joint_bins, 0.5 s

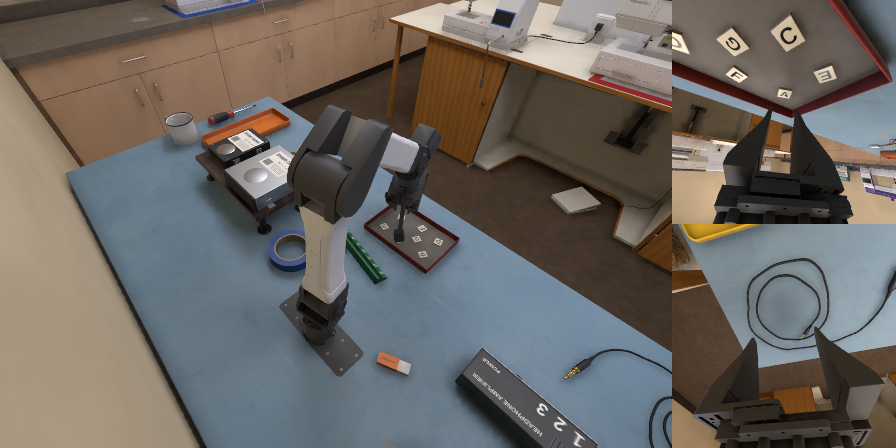R joints 0 28 72 83 89 1, 398 -296 917, -5 2 -100, 1 100 2, 75. L joints -12 5 121 23 98 13, 416 391 843, 48 25 -84, -46 89 0, 30. Camera -108 59 1444, 45 50 -74, 75 -66 0

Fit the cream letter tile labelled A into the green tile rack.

128 128 128 128 128 128 255 130 127 137 115 130 131 100
